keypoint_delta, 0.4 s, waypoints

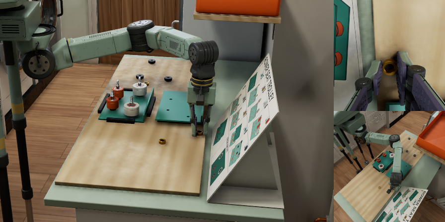R 119 764 1527, 0 100 -1, -99 0 11, 19. Base. Camera 796, 1 42 91, 100 -2 0

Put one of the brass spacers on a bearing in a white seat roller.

R494482503492500502510500500 B500500500
